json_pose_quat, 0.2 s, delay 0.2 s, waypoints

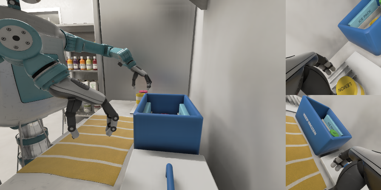R 493 -191 124, 0 0 -100, 86 50 0, 61, tips 15 9 124, 21 85 126, 4 86 125. L 476 339 133, 0 0 -100, -100 -6 0, 70, tips 15 -4 125, 21 -89 126, 4 -90 126. Base. Camera 687 -451 292, -24 94 -24, 97 24 0
{"right": {"position": [0.493, -0.191, 0.124], "rotation": [0.001, -0.498, -0.867, -0.002], "gripper": 0.061, "thumb": [0.015, 0.009, 0.124], "index": [0.021, 0.085, 0.126], "middle": [0.004, 0.086, 0.125]}, "left": {"position": [0.476, 0.339, 0.133], "rotation": [0.001, -0.728, 0.686, -0.001], "gripper": 0.070, "thumb": [0.015, -0.004, 0.125], "index": [0.021, -0.089, 0.126], "middle": [0.004, -0.090, 0.126]}, "base": [0.000, 0.000, 0.000]}

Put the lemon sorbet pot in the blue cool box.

{"right": {"rotation": [0.000, -0.497, -0.867, -0.002], "gripper": 0.062, "index": [0.021, 0.084, 0.126]}, "left": {"position": [0.476, 0.338, 0.106], "rotation": [0.001, -0.723, 0.691, 0.001], "gripper": 0.071, "thumb": [0.015, -0.004, 0.124]}}
